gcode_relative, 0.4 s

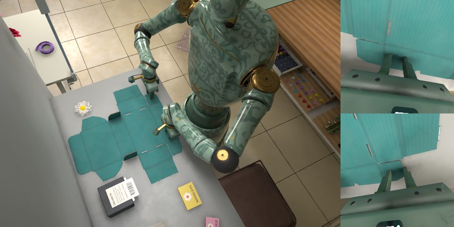R 355 -116 20, 1 10 -99, -10 -99 -10, 32. L 381 118 15, 1 1 -100, -10 -99 -1, 30. Base. Camera 688 478 1117, -30 -36 -88, -85 51 8

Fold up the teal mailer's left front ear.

T1 G91 G1 X1.7 Y15.7 Z30.7 A0.0 B0.0 C0.0 S30.0
T2 G91 G1 X0.0 Y0.0 Z0.0 A0.0 B0.0 C0.0 S30.6
